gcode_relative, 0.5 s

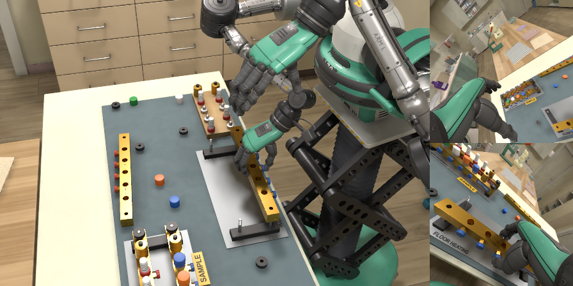R 339 65 84, 1 -3 -100, 99 -11 2, 39, tips 15 20 124, 23 74 125, 6 74 125, -10 43 56, -22 42 51. L 431 273 471, 0 0 -100, -100 0 0, 96, tips 15 12 123, 21 -106 124, 4 -106 125, -13 -107 122, -28 -104 102. Base. Camera 746 889 945, -26 -72 -65, -94 34 0

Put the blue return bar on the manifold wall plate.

T1 G91 G1 X0.2 Y-0.5 Z-24.0 A0.0 B0.0 C0.0 S24.0
